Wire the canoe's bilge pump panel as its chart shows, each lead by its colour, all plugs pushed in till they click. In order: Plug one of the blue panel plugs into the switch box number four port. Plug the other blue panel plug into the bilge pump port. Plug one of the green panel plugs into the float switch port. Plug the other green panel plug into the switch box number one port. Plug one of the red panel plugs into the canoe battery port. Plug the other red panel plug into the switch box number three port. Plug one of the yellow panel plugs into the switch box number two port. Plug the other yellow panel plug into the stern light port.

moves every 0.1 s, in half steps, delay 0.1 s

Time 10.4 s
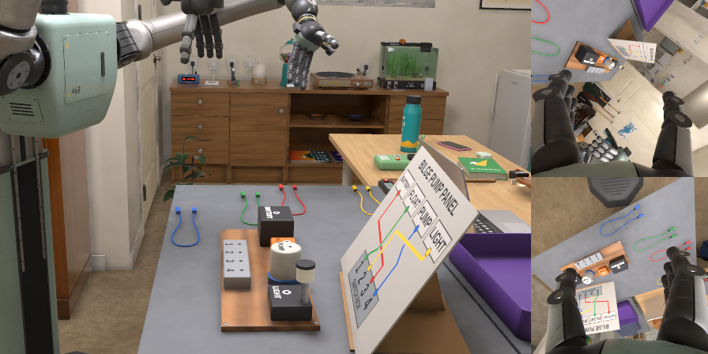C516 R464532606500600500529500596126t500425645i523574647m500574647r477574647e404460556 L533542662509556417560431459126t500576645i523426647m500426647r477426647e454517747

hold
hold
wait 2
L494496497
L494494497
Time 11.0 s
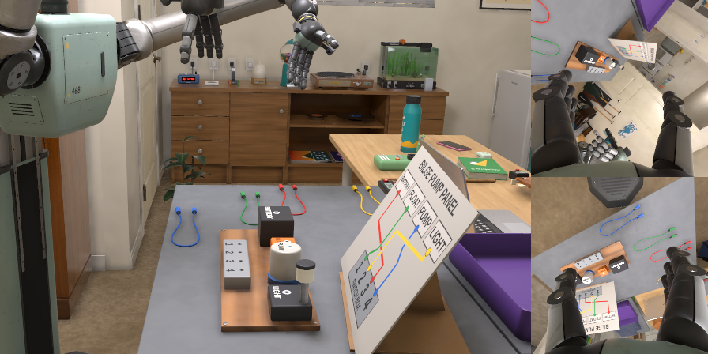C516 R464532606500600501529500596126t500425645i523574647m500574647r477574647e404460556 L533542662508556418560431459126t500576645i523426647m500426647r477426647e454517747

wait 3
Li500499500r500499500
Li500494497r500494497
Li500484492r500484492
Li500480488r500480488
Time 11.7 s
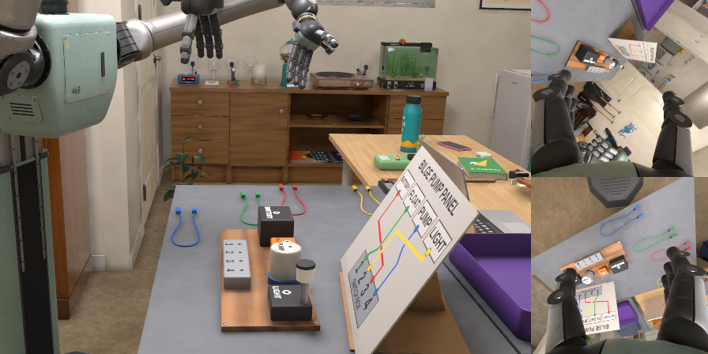C516 R464532606500600501529500596126t500425645i523574647m500574647r477574647e404460556 L533542662508556418559431459126t500576645i523424646m500426647r477424646e454517747

Li500482489r500482489
Li500487491r500487491
Li500491493r500491493
hold
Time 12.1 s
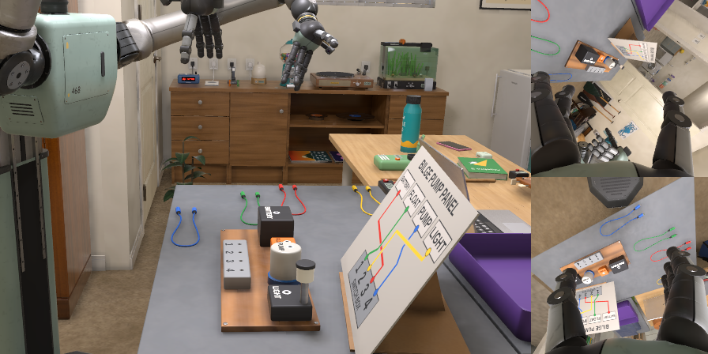C516 R464532606500600501529500596126t500425645i523574647m500574647r477574647e404460556 L533542662508556418559431459126t500576645i523402633m500426647r477402633e454517747

hold
Ri500501500r500501500 Li500498498r500498498
Ri500507497r500507497
Ri500516492r500516492
Ri500518490r500518490
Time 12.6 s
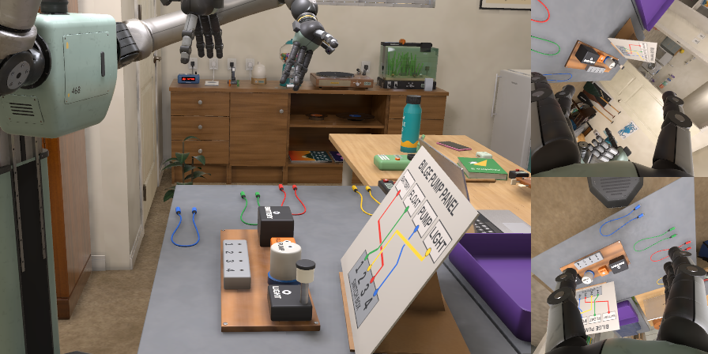C516 R464532606500600501529500596126t500425645i523581644m500574647r477581644e404460556 L533542662508556418559431459126t500576645i523399631m500426647r477399631e454517747

Ri500519487r500519487
Ri500514490r500514490
Ri500510493r500510493
Ri500505496r500505496
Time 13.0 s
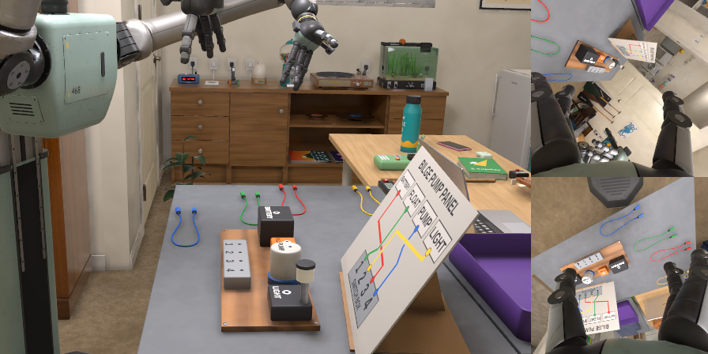C516 R464532606500600501529500596126t500424645i523600632m500574647r477600632e404460556 L533542662508556418559431459126t500576645i523399631m500426647r477399631e454517747

hold
Rt500503500m500498500 L494500497t500498500i500498498m500503500r500498498
Rt500506500m500494500 L487508493504498503500t500494500m500506500
Rt500509500m500491500 L477520492509496504500t500491500m500509500
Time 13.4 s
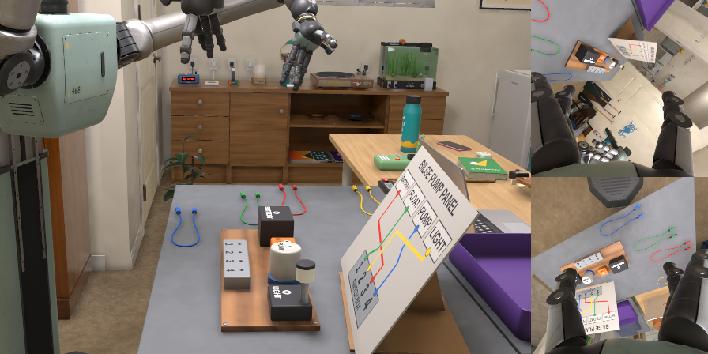C516 R464532606500600501529500596126t500426645i523600631m500572647r477600631e404460556 L532542661508556418560431459126t500574645i523400631m500428647r477400631e454517748

Rt500510500m500490500 L461534488515492506500t500490500m500510500
Rt500510500m500490500 L446548482518490508500t500490500m500510500
Rt500508500m500490500 L434562477522490511500t500492500m500510500
Rt500506499m500490499 L427572477526488513500t500493500m500510500
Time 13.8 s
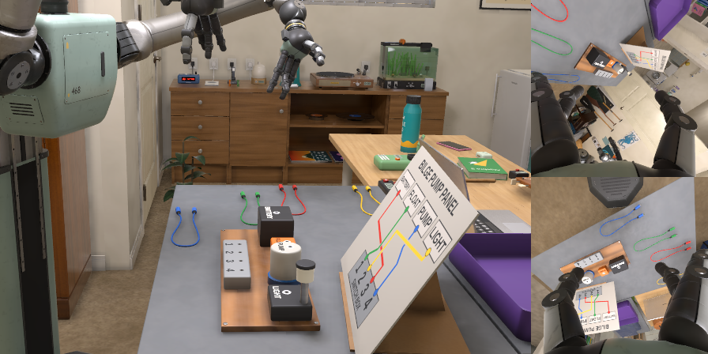C516 R464532606500600501529500596104t500438646i523600631m500559647r477600631e404460556 L524551659510566425566439455104t500562646i523400632m500441647r477400632e452519750

Rt500506499m500489499 L426576475528488514500t500494500m500511500
Rt500506500m500489500 L424576474528488514500t500494499m500511499e504494495
Rt500508500m500489500 L425574473528488514500t500493499m500511495
Rt500508500m500489500 L425572473527486512500t500492499m500511490
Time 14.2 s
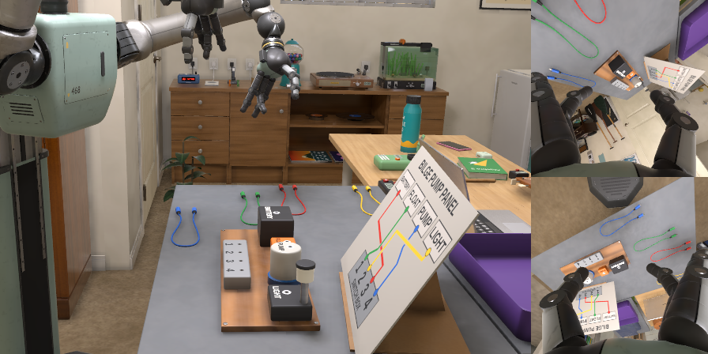C516 R464532606500600501529500596082t500445645i523600631m500545647r477600631e404460556 L506570653509582444576458451080t500554645i523400632m500456645r477400632e451519751

Rt500509500m500489500 L424576474526486513500t500492500m500511487
Rt500509499m500488500 L424576474527488515500t500491497m500510489
Rt500509500m500490500 L425576473528488514500t500491493m500510493
Rt500509500m500495500 L431572475527488512500t500491490m500510497e548482446
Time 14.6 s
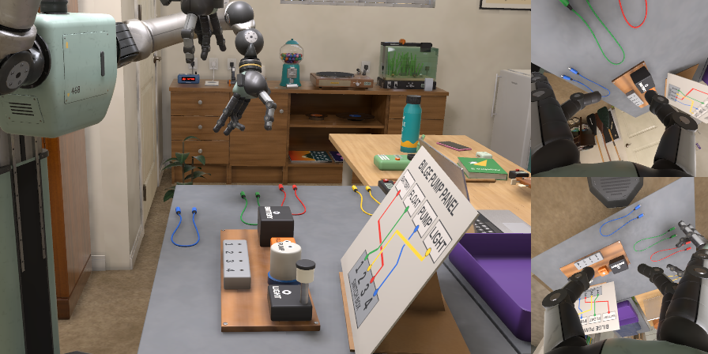C516 R464532607500600500529500596059t500455645i523600631m500531647r477600631e404460556 L490587649505592462585476452056t500544643i523400632m500470632r477400632e458518744

Rt500509500m500497500 L440560479522490511500t500491488m500506499
Rt500510500m500498500 L449548483519492510500t500491490m500505500
Rm500499500 L453546485517492509500t500491493m500504500
Rt500509498i500501499m500484496r500501499 L453544483516492507500t500492497
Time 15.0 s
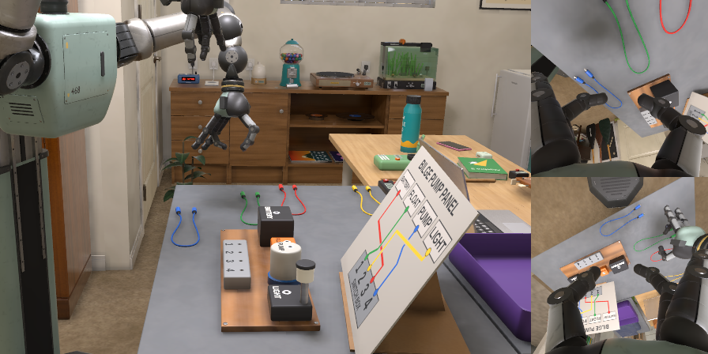C516 R464532606500600500529500596046t500465645i523600631m500529646r477600631e404460556 L479600645500597477589489456037t500532629i523400632m500478631r477400632e467516733

Rt500501500i500503498m500499500r500503498 L456544483516492507500t500493500
Rt500503500m500503501 L453546483517494509500t500494501
L456544483517494509500t500496500m500502499
L454544484516492507500t500501500m500499500e532506434
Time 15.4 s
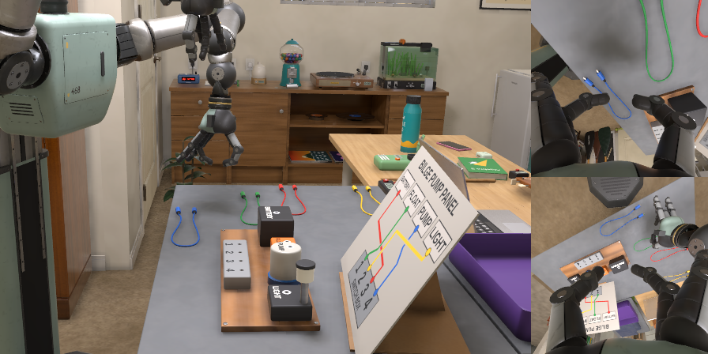C516 R464532606500600500529500596040t500468645i523602630m500526646r477602630e404460556 L471609643496599487591498460029t500525629i523400632m500479631r477400632e473517724

L455544486516492507500t500498500m500499500
Rt500501500 L460542486515494506500t500498499i500498498m500503499r500498498
L465542487512494505500t500499500m500500501
L474540490509496504500t500499500i500496497m500499500r500496497
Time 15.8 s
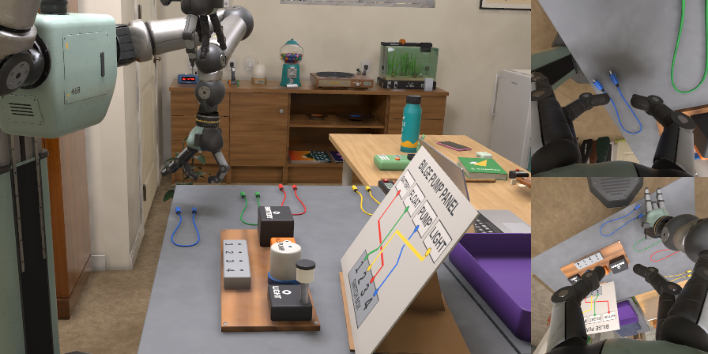C516 R464532606500600500529500596040t500470645i523603629m500528647r477603629e404460556 L461620640491600499594508466026t500524629i523400632m500481630r477400632e480521707

L478538494507496505500t500499500
L481534495506496503500i500497498m500499500r500498498
L486528496504498503500r500499499
L492524498
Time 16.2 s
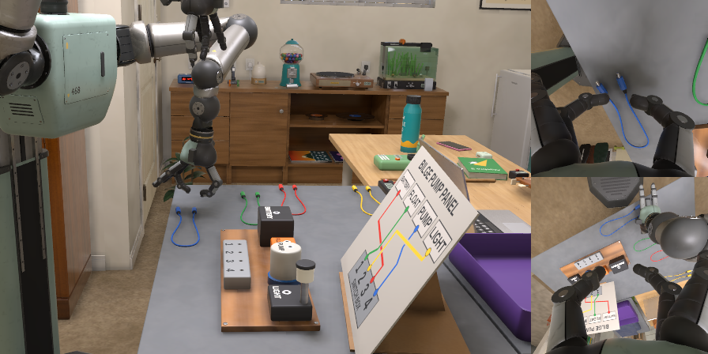C516 R464532606500600500529500596040t500470645i523603629m500528647r477603629e404460556 L458627639489599503594512468027t500523629i523397629m500479630r477398629e482525701

L495520498
L495514498
L497510499
L499508498502500499500
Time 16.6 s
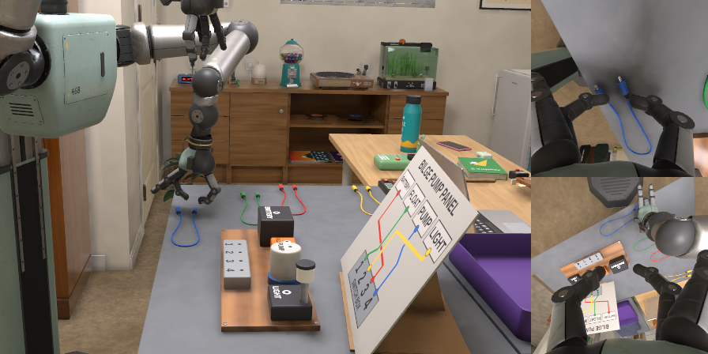C516 R464532606500600501529500596040t500470645i523603629m500528647r477603629e404460556 L457631639488599503594512468027t500523629i523398630m500479630r477397629e483529700

hold
hold
hold
hold
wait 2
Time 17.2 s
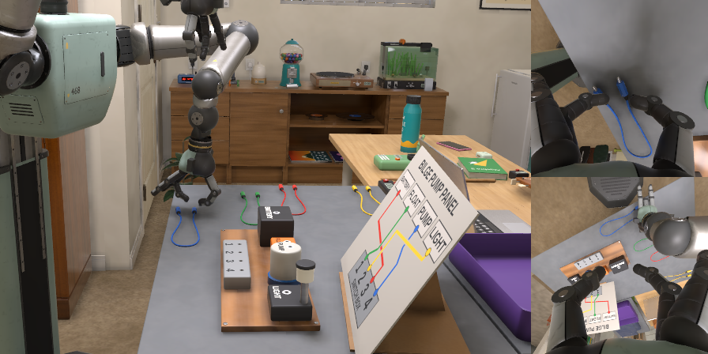C516 R464532606500600501529500596040t500470645i523603629m500528647r477603629e404460556 L457632638489599504594512468027t500523629i523398630m500479630r477397629e483529699

R495498498 L498500501
hold
hold
L499498498
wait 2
L497502502
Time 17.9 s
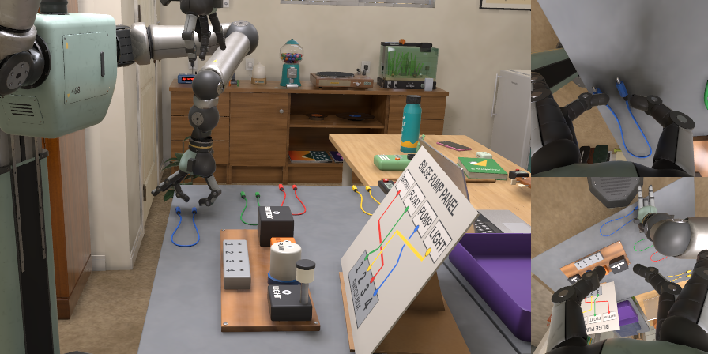C516 R463532606500600501529500596040t500470645i523603629m500528647r477603629e404460556 L457632639489599504594512468027t500523629i523398630m500479630r477397629e483529699

L496506505
L497508506
L498508505
L499508503
